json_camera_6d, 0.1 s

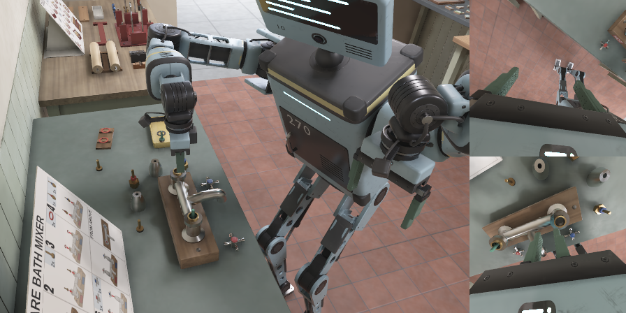R -147 21 1083, -5 78 62, -17 -62 77, 24. L 267 84 742, -5 79 62, -62 -51 60, 110. Base. Camera 850, 5 -79 -62
{"right": {"position": [-0.147, 0.021, 1.083], "rotation": [-0.985, 0.064, -0.163, -0.168, -0.618, 0.768], "gripper": 0.024}, "left": {"position": [0.267, 0.084, 0.742], "rotation": [-0.785, 0.348, -0.512, -0.617, -0.510, 0.599], "gripper": 0.110}, "base": [0.000, 0.000, 0.000]}

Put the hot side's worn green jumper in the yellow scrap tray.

{"right": {"position": [-0.128, 0.048, 1.032], "rotation": [-0.984, 0.062, -0.166, -0.169, -0.614, 0.771], "gripper": 0.024}, "left": {"position": [0.268, 0.083, 0.741], "rotation": [-0.785, 0.347, -0.512, -0.617, -0.511, 0.599], "gripper": 0.110}, "base": [0.000, 0.000, 0.000]}
